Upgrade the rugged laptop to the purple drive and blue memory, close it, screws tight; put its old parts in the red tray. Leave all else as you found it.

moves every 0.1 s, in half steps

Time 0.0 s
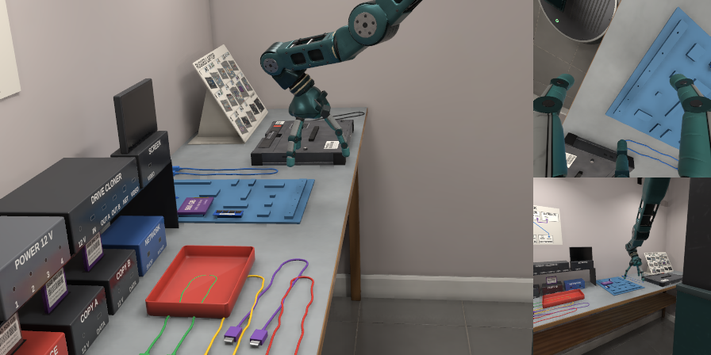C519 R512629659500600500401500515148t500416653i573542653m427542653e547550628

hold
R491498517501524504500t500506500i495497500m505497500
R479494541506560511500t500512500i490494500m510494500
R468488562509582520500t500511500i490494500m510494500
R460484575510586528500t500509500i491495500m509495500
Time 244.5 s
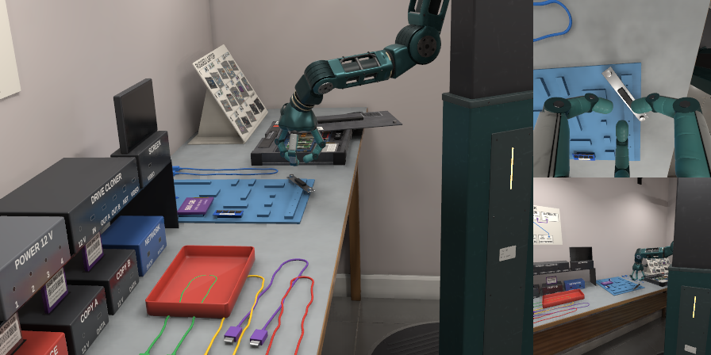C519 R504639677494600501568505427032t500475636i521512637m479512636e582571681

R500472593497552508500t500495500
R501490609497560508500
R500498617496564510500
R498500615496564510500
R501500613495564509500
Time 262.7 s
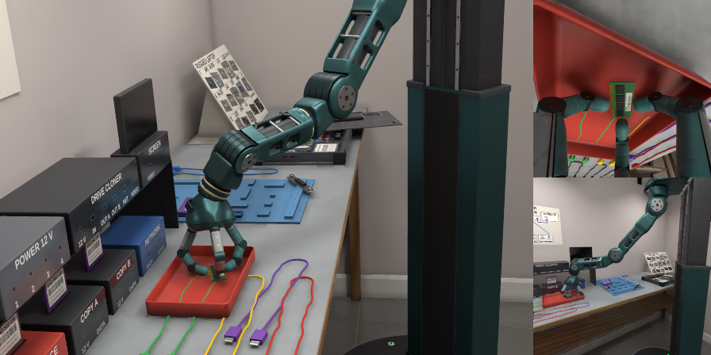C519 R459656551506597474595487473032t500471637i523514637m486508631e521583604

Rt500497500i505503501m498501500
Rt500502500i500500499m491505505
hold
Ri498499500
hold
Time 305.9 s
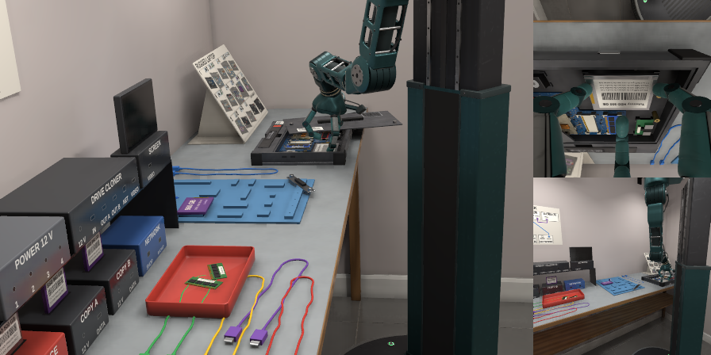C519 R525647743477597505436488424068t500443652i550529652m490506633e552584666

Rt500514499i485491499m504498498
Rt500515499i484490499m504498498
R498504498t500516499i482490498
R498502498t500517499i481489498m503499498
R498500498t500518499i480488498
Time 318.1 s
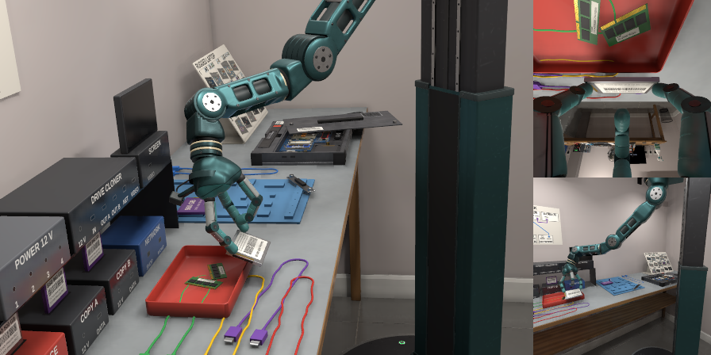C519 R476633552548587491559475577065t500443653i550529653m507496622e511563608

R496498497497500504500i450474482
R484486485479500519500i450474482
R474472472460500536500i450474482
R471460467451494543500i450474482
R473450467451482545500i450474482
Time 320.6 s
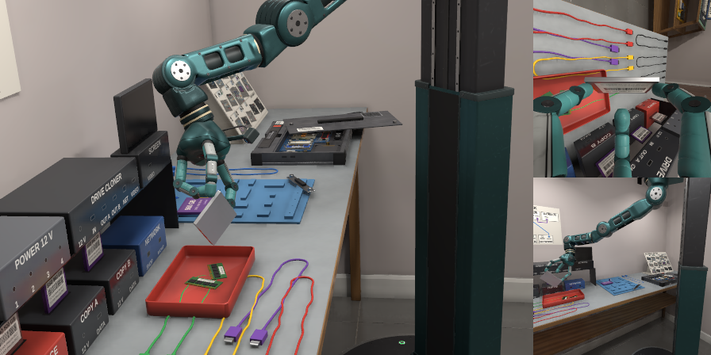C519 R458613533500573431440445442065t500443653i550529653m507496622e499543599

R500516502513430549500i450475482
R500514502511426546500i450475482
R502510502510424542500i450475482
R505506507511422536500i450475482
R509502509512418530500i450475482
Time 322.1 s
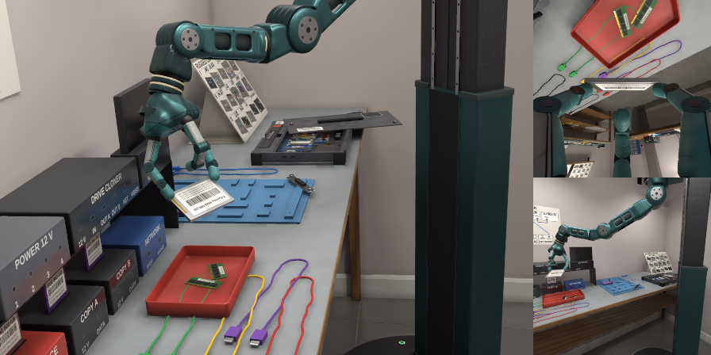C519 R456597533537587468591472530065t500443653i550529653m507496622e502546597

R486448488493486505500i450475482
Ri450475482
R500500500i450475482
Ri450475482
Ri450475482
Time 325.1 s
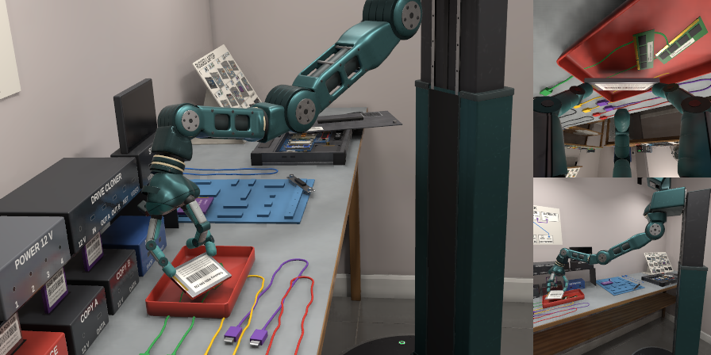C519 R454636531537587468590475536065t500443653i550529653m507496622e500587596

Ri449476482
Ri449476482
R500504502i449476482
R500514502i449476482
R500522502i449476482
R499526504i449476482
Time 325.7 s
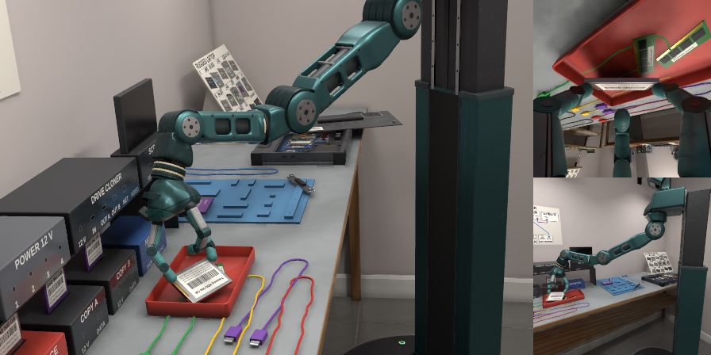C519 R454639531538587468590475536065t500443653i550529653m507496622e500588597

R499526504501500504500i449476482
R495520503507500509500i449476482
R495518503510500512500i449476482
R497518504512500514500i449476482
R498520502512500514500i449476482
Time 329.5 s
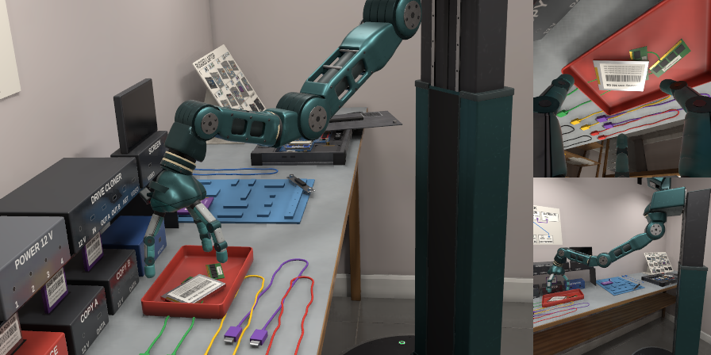C519 R452636533520596481593488534130t500417652i560535652m441534653e505591593

R502486500t500506500
Rt500505500
Rt500505500
Rt500504500
Rt500504500
Rt500504500
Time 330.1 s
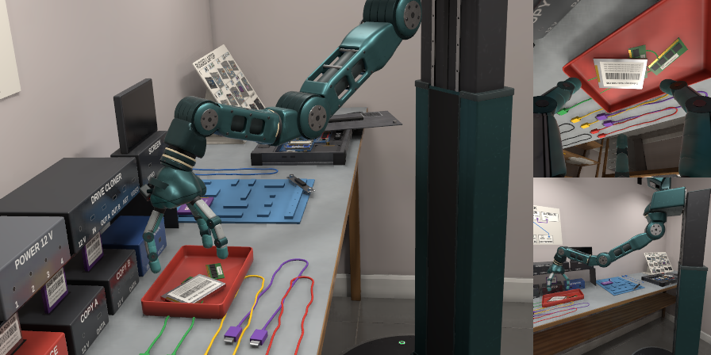C519 R452635533520596482593487534124t500426653i560535652m441534653e505590593

R500494500t500504500e500492500
R500486500t500504500e500482500
R500476500e500474500
R500468500e500468500
R500458500e500460500
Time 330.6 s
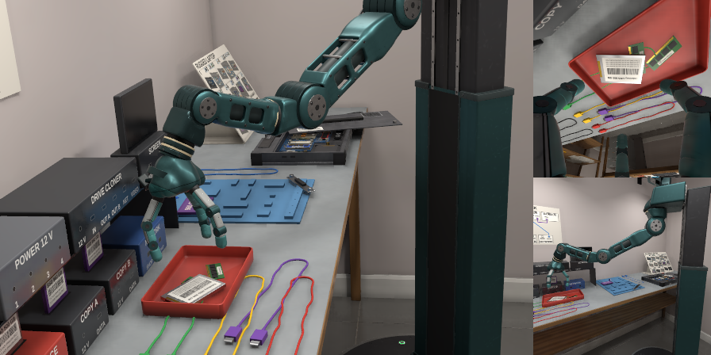C519 R452629533520596482593487534121t500431653i560535652m441534653e505585593

R500450500e500456498
R500446500e498456498
R500456500e500460500
R500462500e500460500
R502464500e500460500
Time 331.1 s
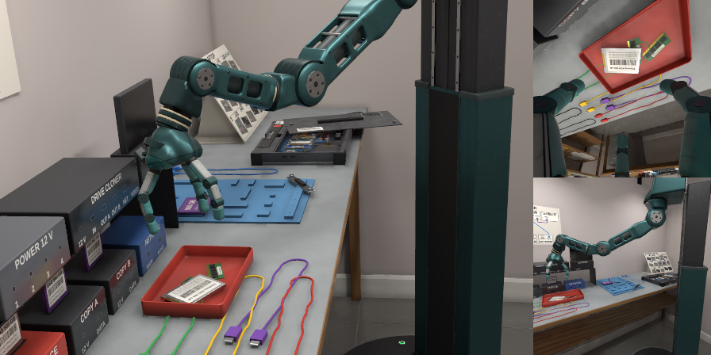C519 R452616533520596482593487534121t500431653i560535652m441534653e505573593

R500460500e500458500
R500458500e500458500
R500456500e500458500
R500458500e500458500
R500458500e500458500
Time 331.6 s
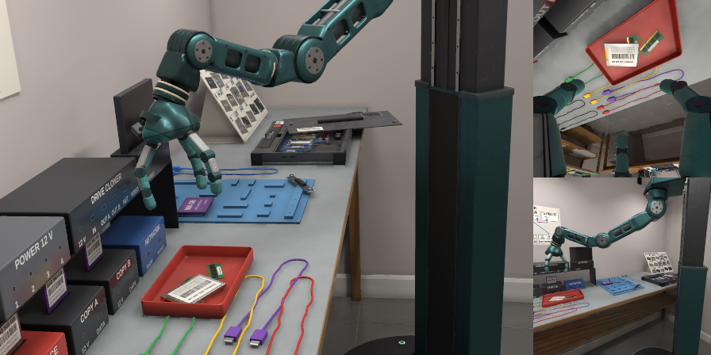C519 R452605533520596482593487534121t500431653i560535652m441534653e505561593

R500458500e500458500
R500460500e500460500
R500460502e500460500
R500460502e500460500
R500460500e500460500
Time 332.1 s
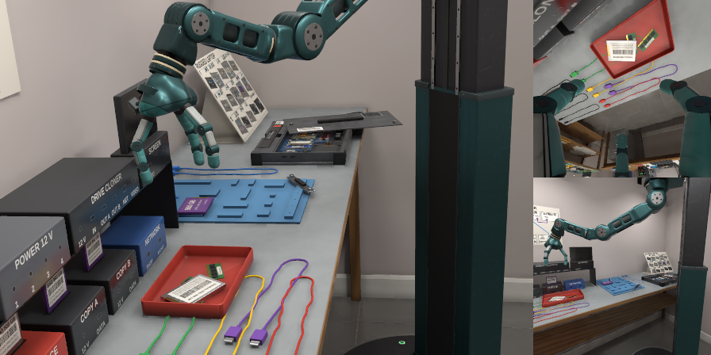C519 R452593533520596482593487534121t500431653i560535652m441534653e505550593

R500460500e500460500
R500462500e500460500
R500460500e500458500
R502458500e500458500
R500456500e500458500
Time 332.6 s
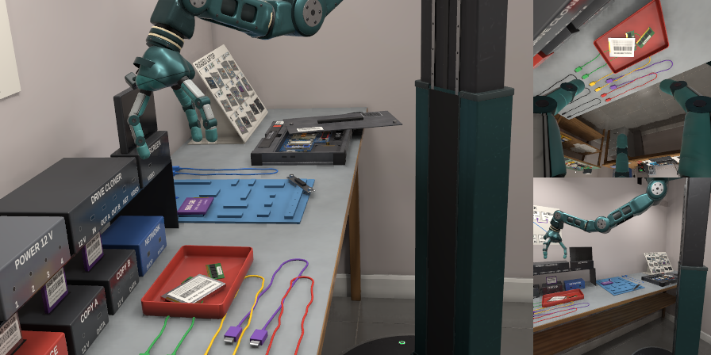C519 R452582533520596482593487534121t500431653i560535652m441534653e505539593

R500460500e500460500
R500468500e500462500
R500476500e502466500
R500486500e502480500
R500496500
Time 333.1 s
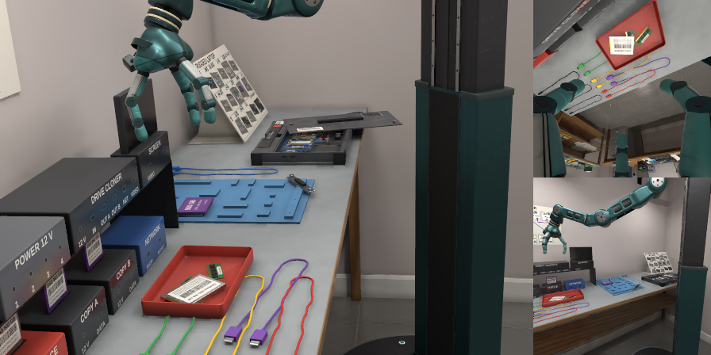C519 R452575533520596482593487534121t500431653i560535652m441534653e505530593

hold
hold
hold
R520532527504504503500t500498500i501501500m498501500
R542566555505508505500
R552584569507508505500
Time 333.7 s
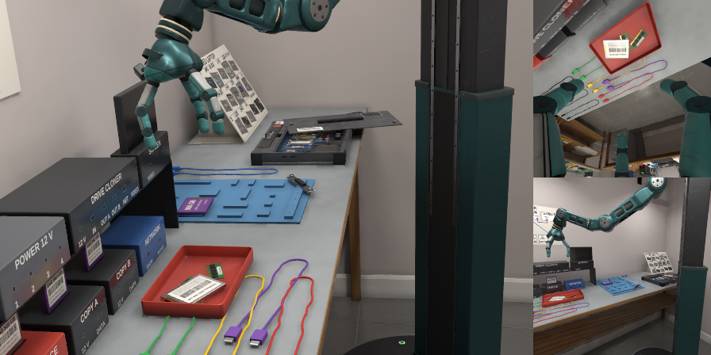C519 R456583539518597483594488531123t500430653i561535652m440535653e510540598

R550582570507510505500
R548582572505510505500
R545580576505510505500
R538578581507510505500
R531576586507512507500
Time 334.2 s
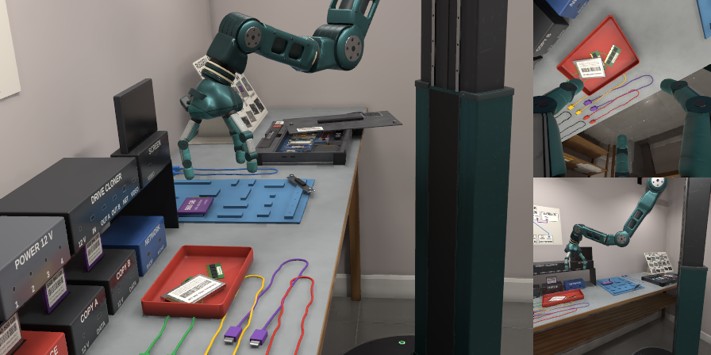C519 R469605559511599487597492521124t500429653i561535652m439535653e527561614

R520574590507512507500
R512570593507512507500
R499564597507512507500
R489558599507512507500
R482550602508512503500
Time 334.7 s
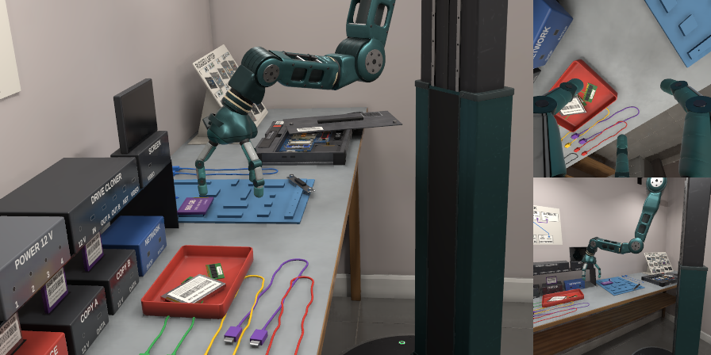C519 R470623586503600492600498509124t500429653i561535652m439535653e540570630

R480540606510512500500
R485528609513510492500
R489520612512510486500
R469516607510510489500
R446516599507510497500
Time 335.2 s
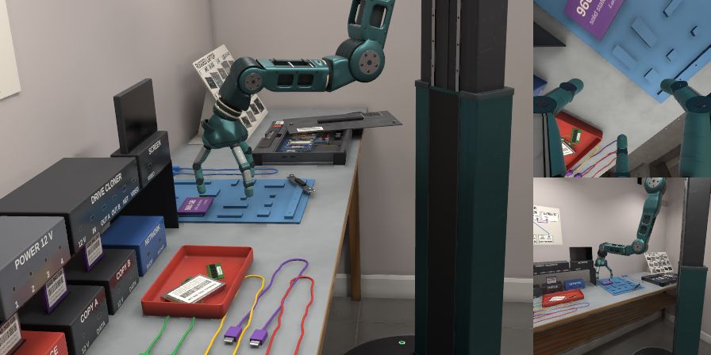C519 R465631616510600501600490498124t500429653i561535652m439535653e539571637

R431514591503510505500
R424512585501510508500
R416510582502510512500
R412510573502508516500
R409524553500506526500
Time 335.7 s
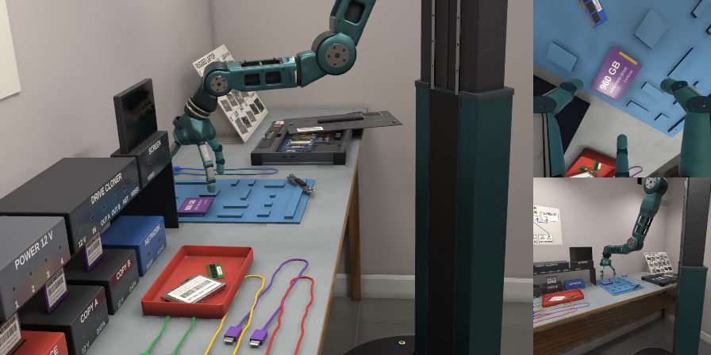C519 R443635639502600502599498489124t500429653i561535652m439535653e525566641

R414536531501504533500
R448526512502502525500
hold
hold
R502500498
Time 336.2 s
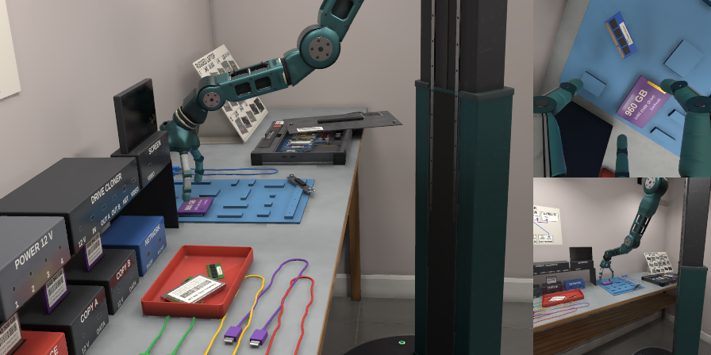C519 R431640643486599502598514487124t500429653i561535652m439535653e518563642

hold
R500504500
R502516498498500500500
R504530499498500502500
R506532499
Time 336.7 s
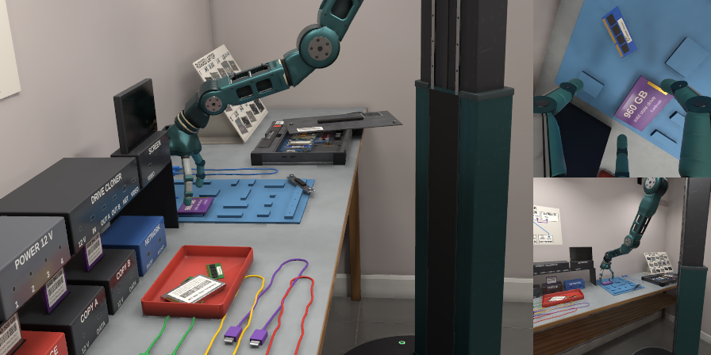C519 R432644643486599501598514487124t500429653i561535652m439535653e518563642

R504526501
R500520500
R500518500
hold
hold
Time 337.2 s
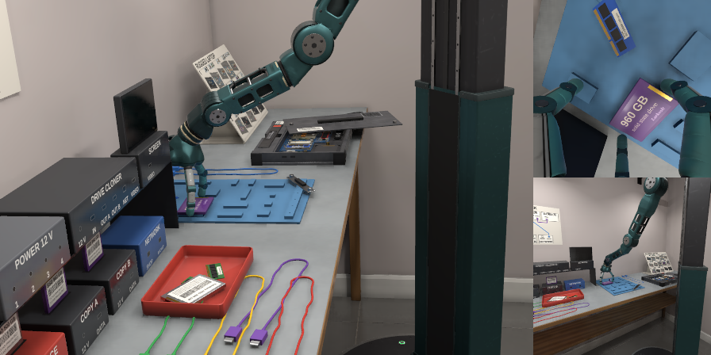C519 R432649643486599501598514487124t500429653i561535652m439535653e515561642

hold
R500500500
hold
hold
Rt500504500i498499500m502499500
Rt500510500i493496500m506496500
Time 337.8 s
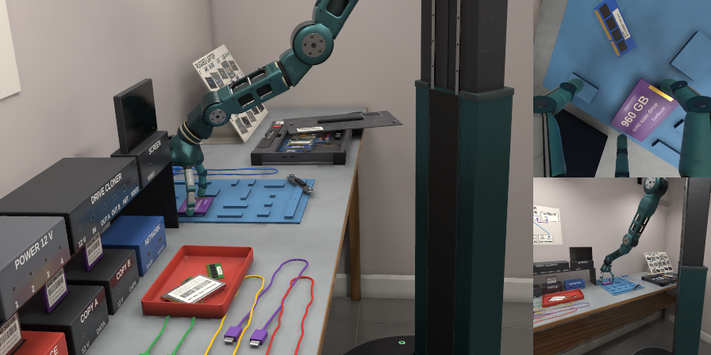C519 R432649643486599501598514487124t500430653i561535652m440535653e514561642

R502500500t500513500i490494500m510494500
Ri489494500m510494500
Ri500500501m499500500
Rt500503500i501501500
Rt500504500
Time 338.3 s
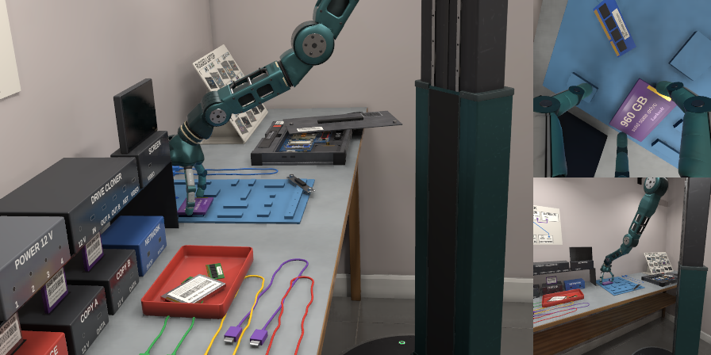C519 R432649643485599501598515487108t500443653i556532653m444532653e515561642

Rt500506500
Rt500507500
hold
hold
Rt500502500
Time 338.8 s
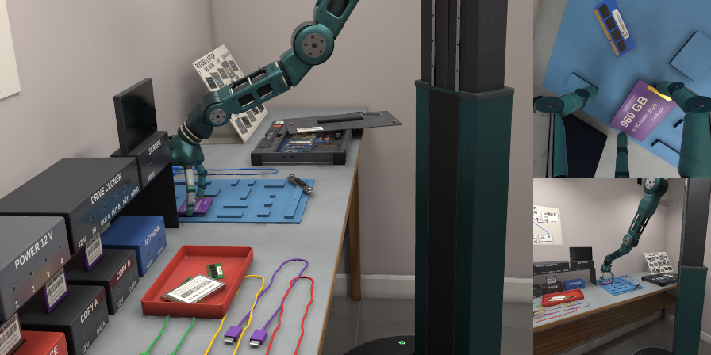C519 R432649643486599501598514487103t500451653i556532652m444533653e515561642

Rt500504500
Rt500509494
Rt500511491
Rt500510488
Rt500511489
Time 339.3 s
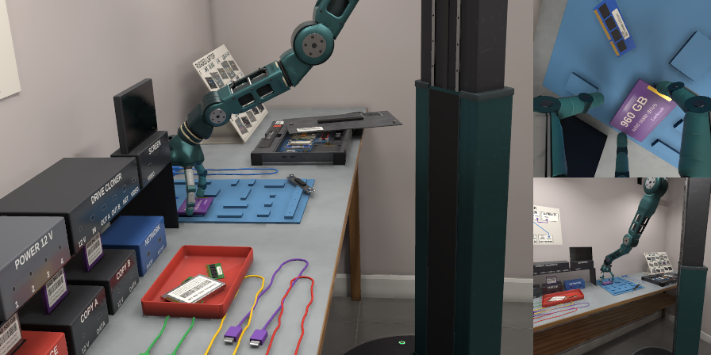C519 R432649643486599501598514487094t500464642i556532652m444533653e515561642

Rt500510493
Rt500507496
hold
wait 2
Rt500499505i494496501m505497501
Rt500493509i491495501m508495501
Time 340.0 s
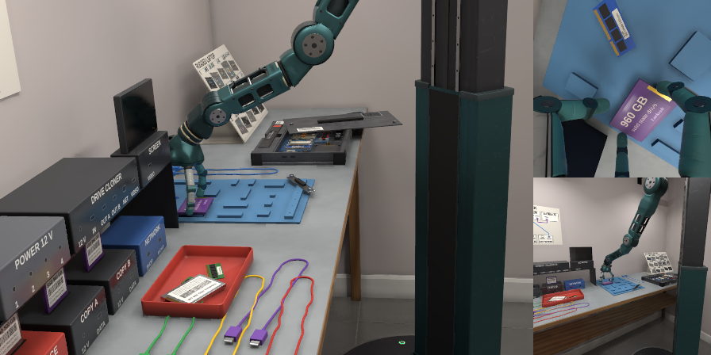C519 R432649643486599501598514487088t500472637i555532652m444532653e515561642

Rt500493508
Rm507496500
Rt500499501
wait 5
Rt500501499i492496500
hold
Rm507496500
hold
Rt500500499i492495500
Rt500501498i491495500m508495500
Rt500502498i489494500m510494500
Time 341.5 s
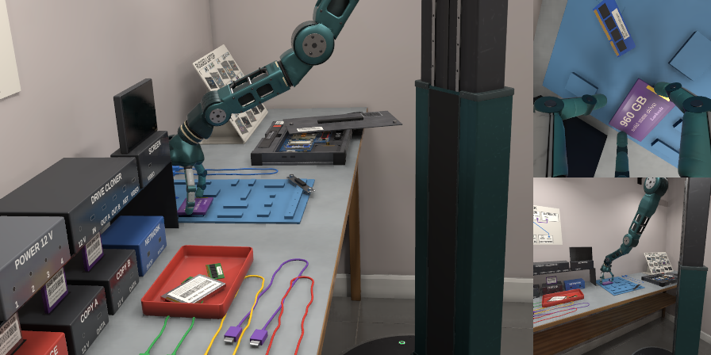C519 R432649643486599501598514487087t500467643i553530652m447531652e515561642

Rt500503498i488493500m511494500
Rt500503498i487493500m512493500
Rt500504497i487492500m513493500
Rt500503497i486492499m514492500
Rt500503497i484491499m515491499
Ri483490499m517490500
Rt500502499i482490499m518490499
Ri481489499m519489499
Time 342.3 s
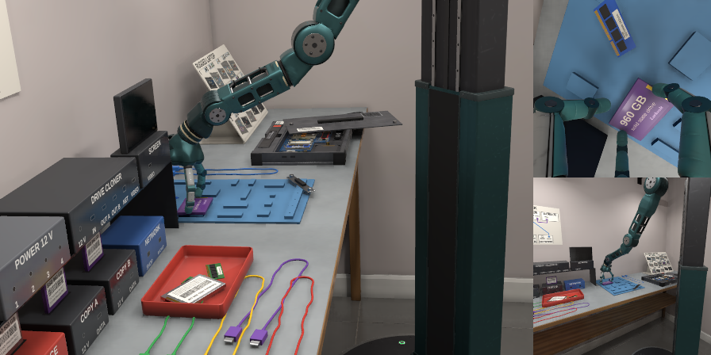C519 R432649643486599501598514487079t500474638i550529652m449530653e515561642

Rt500502499i479488498m520488498
Rt500502499i478487497m522488498
Rt500502499i477487497m523487498
Rt500502499i476486497m524486497
R502504500t500502499i474485496m525485497
Rt500502499i473484496m527485496
R504504499t500502499i472484495m528484496
Ri471483495m529483495
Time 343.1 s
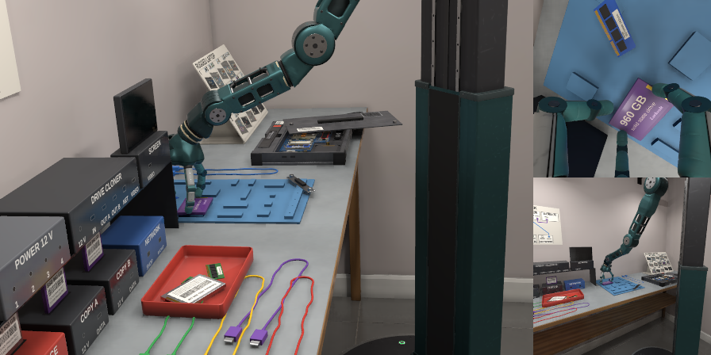C519 R432649643486599501598515487076t500478636i550529652m449530653e515561642

Rt500502499i470482494m530483495
R506504499i468482494m531482495
Rt500502499i467481493m533481494
Rt500502499i466480492m534480493
Rt500502499i465480492m535480493
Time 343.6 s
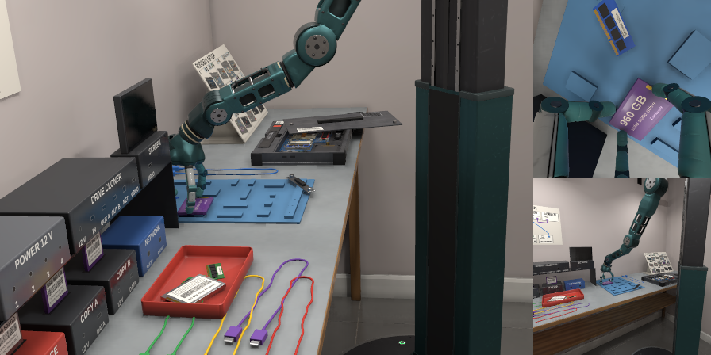C519 R433648643485599501598515487074t500482634i550529652m449530653e516562642

Ri464479491m536479492
Rt500502499i463478490m537478491
Ri462478490m538478491
Rt500502499i461477489m540477490
R502502500i459477488m541477489
R502498500i458476488m542476489
R502496500t500501499i457475487m543475488
R500492500t500502499i456475486m544475487
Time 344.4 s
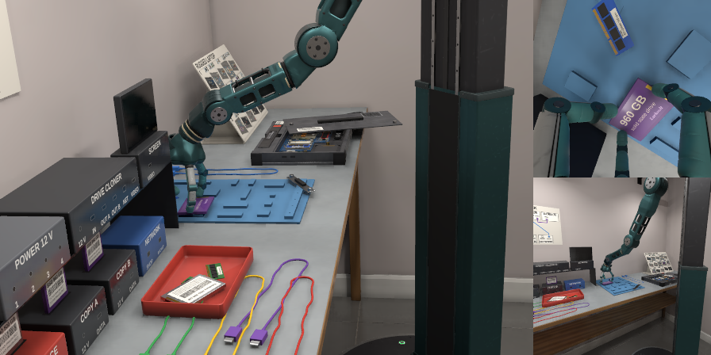C519 R433648643486599501598514487072t500484632i550529653m449530653e517562642

R500488500t500502499i455474486m545474487
R500486500t500502499i454474485m546473486
R500484500i454473484m547473485
R500482500
R500486500m547473485
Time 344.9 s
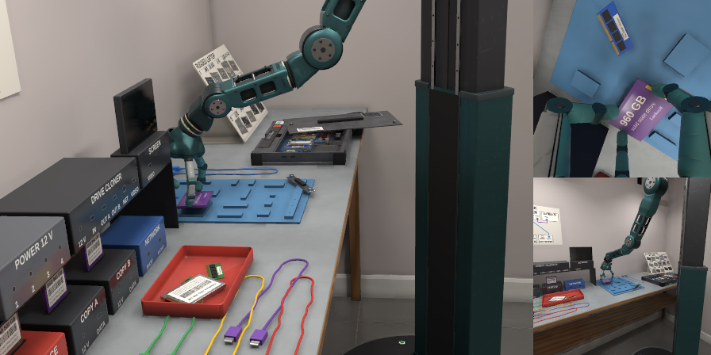C519 R433644643485599501598515487070t500487631i549529653m448530653e519564642

hold
hold
hold
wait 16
R507454509498514500500
R515414519494532501500
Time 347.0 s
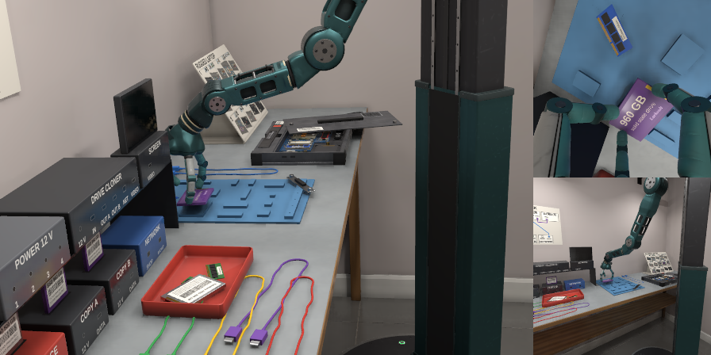C519 R433643643486599501598514486070t500487631i549529653m448530653e522565642

R530430531492556501500
R540466545488578500500
R541488549488588500500
R537496550488590500500
R528500553488590500500
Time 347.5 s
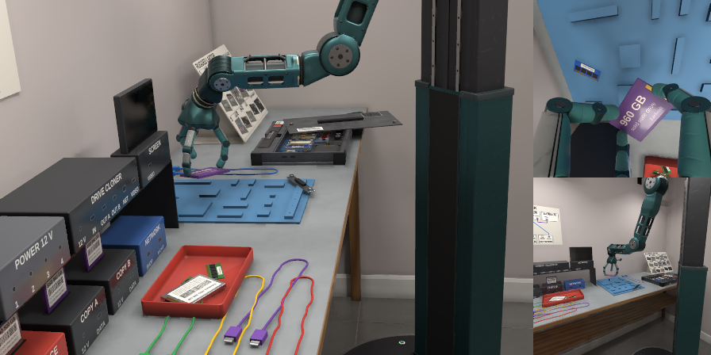C519 R443630655485599500563510423070t500487631i549529653m448530653e529568643

R520500556488590500500
R516498555488590500500
R515498557488588500500
R515500559488588500500
R513500561486588500500
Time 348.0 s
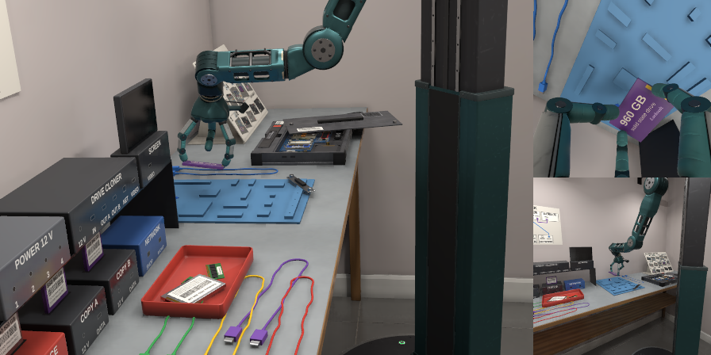C519 R448630671484599501484498401070t500487631i549529653m449530653e520564647

R513500563486588500500
R514500565486586500500
R516498565486586500500
R518498568486588502500
R522498568486588502500
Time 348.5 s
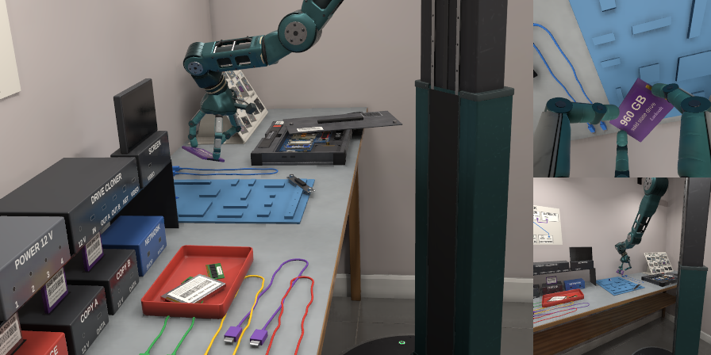C519 R452630686483599501421487440070t500487631i549529653m449530653e508555660

R526498569486586500500
R530498569486586500500
R534500568486586502500
R541500565486586502500
R545498564486586502500
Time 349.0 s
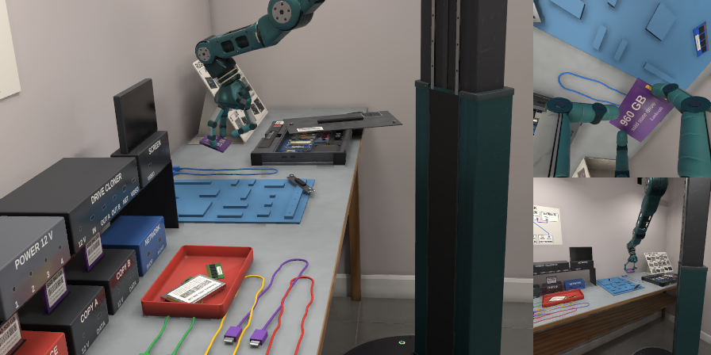C519 R461630707483599501406483529070t500487631i549529653m448530653e506544679

R547498562486586502500
R552498559484586502500
R556498555484588502500
R561500552486588502500
R563502548486586502500
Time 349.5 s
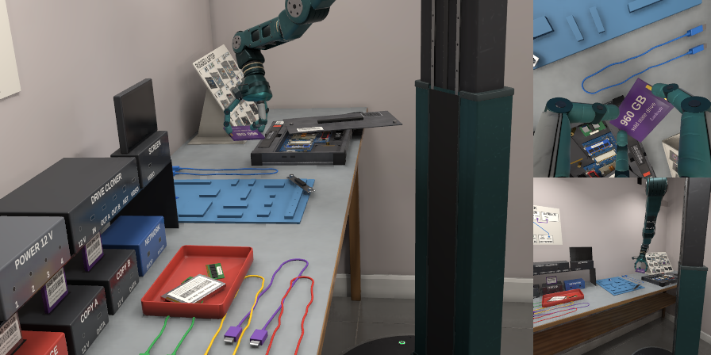C519 R476630723483598502459491591070t500487631i549529653m448530653e518545692

R566500543484586502500
R567500539485586504500
R565500536485586504500
R566500532486586502500
R566500530484586502500
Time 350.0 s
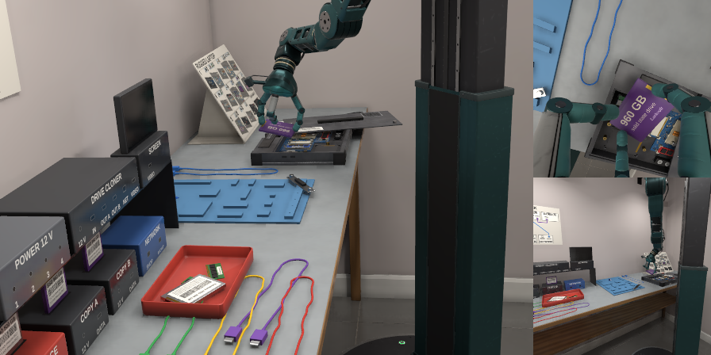C519 R492630733482598501532505595070t500487631i549529653m448530653e538556692

R567502527484586502500
R565502524486586502500
R563502524486588502500
R559502523484588502500
R557508523484586502500
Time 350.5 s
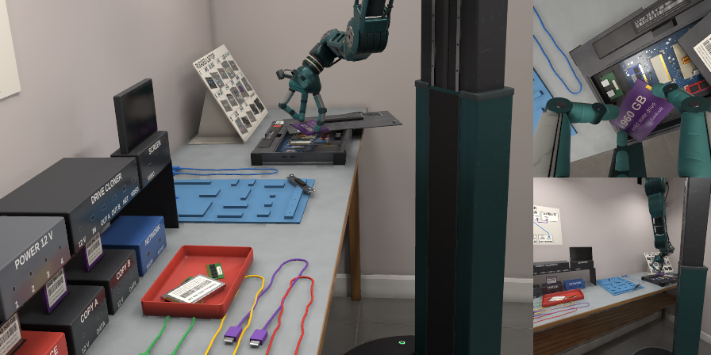C519 R511630741481598501594518530070t500487631i549529653m448530653e552564682

R553522522486582502500
R538558518490564500500
R524584512494540499500
R512562504498520500500
R504522503
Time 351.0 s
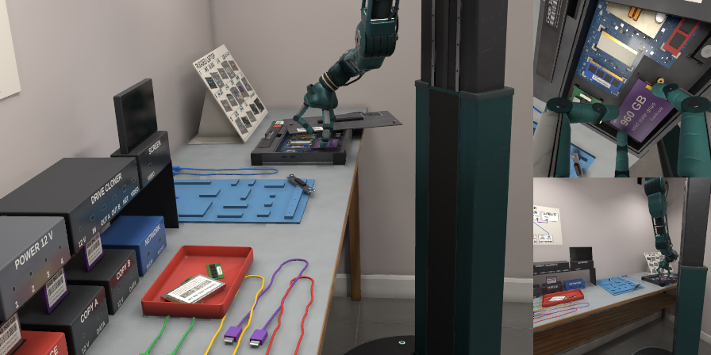C519 R520644745480598501596520478070t500487631i549529653m449530653e556566680

hold
hold
hold
hold
hold
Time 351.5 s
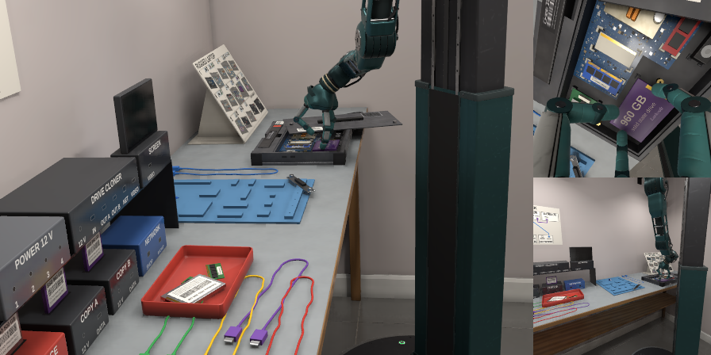C519 R520644745480598502596519478070t500487631i549529653m448530653e556566680

hold
hold
hold
hold
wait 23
R500504498501500506500
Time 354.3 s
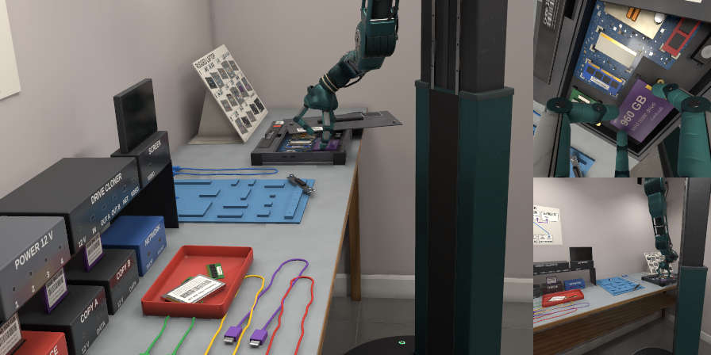C519 R520644745480598502596520479070t500487631i549529653m449530653e556566680

R503508496502500510500
R504508499501500508500
hold
R500504500
R500508498
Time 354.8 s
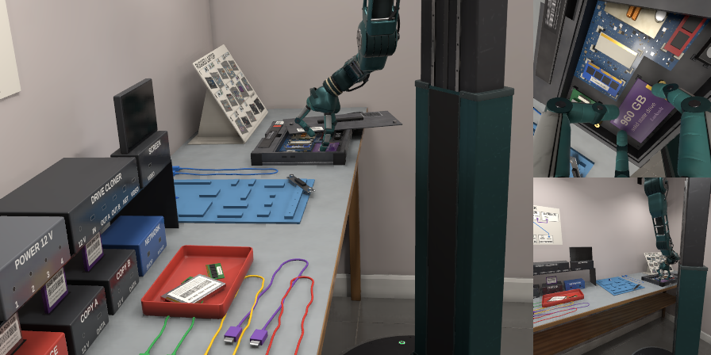C519 R521646745475597503594525479070t500487631i549529653m448530653e557565680

R500508498
R501510496
R500512498
R500514498
hold
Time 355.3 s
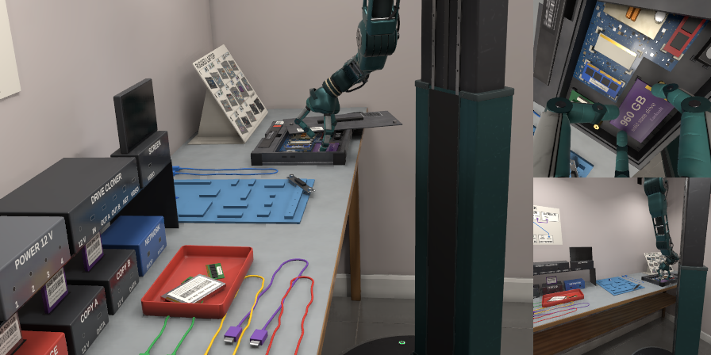C519 R520646745476597504595525479070t500487631i549528652m448530653e557565681

Ri455474485
hold
R501512496498500502500
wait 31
Rt500498501i459476488m543475488
Rt500479516i479488498m524486498
